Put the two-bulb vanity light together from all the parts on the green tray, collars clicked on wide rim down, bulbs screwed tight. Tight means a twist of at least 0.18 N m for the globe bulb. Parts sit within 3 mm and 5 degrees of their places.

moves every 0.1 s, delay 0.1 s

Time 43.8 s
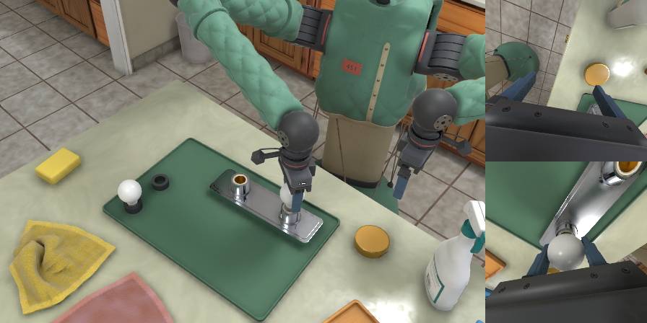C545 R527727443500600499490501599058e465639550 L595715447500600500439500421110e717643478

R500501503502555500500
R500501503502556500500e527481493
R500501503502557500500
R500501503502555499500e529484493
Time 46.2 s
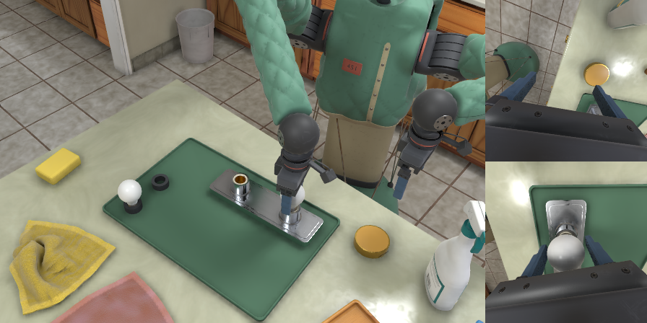C545 R527727443501600500465500406071e495613552 L596715447500600500439500421110e717642478

R499499502500445500500e429565486
R497499501500445500500e443561487
R498498501499444500500
R502497501499443499500
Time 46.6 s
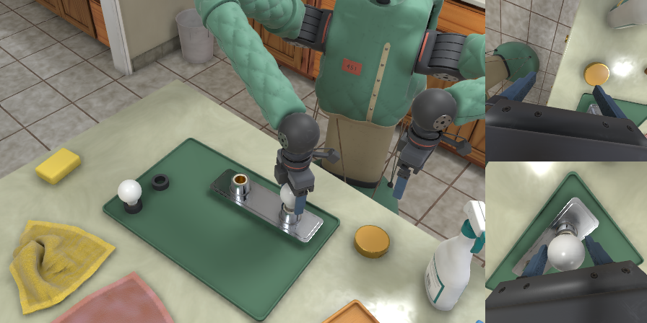C545 R526727443500600501542501409071e470633550 L595715447500600500439500421110e717642478

R502498502500444500500e484529489
R500499502500443500500
R499499501500443500500e488526490
R498500501500443499500
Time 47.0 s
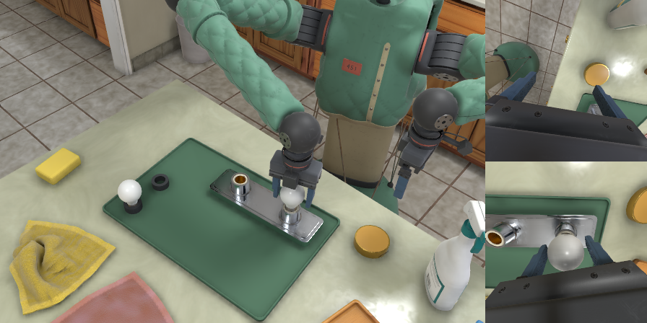C545 R527727443500600500595500470071e461644548 L596714447500600500439500421110e717642478

R499499501500444500500e492524490
R500499502500443500500
R501498502500443500500e493523491
R500499501500443499500
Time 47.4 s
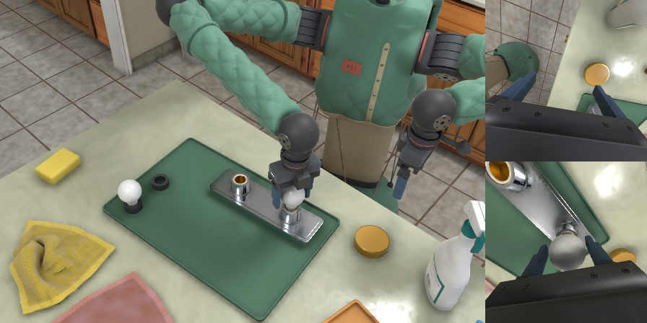C545 R527727443499600501586500551071e456653547 L595715447500600500439500421110e717643478

R499499501500444500500e494522492
R499500501500443500500
R500498502500443500500e496520492
R500499502500443499500
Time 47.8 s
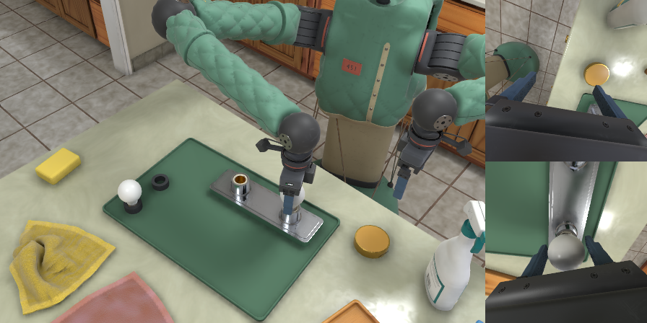C545 R527727443499600500520500598071e453661545 L595715447500600500439500421110e717643478

R500499501500443499500e497519493
R499499501500442500500
R500498501499446500500
R500499501499464500500
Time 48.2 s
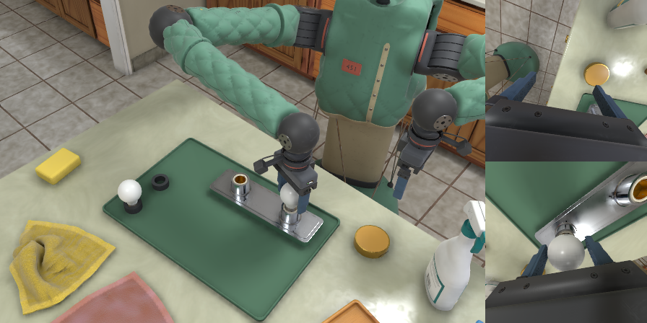C545 R527727443500600500440500580071e451667544 L595715447500600500439500421110e717643478

R499499502
R499498502500498500500
R499498502500500500469
Re503501495
